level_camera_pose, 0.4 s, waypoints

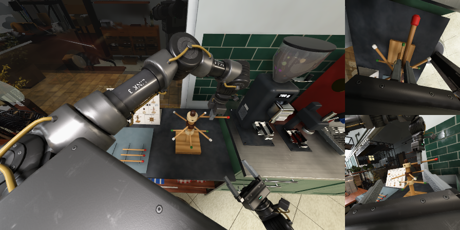R 267 518 145, -52 -24 82, 85 0 53, 110. L 220 498 425, -9 100 0, -3 0 -100, 9. Base. Camera 1610, 0 75 66, 100 0 0
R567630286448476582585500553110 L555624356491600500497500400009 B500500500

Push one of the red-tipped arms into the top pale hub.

L554624356491600500497500400000
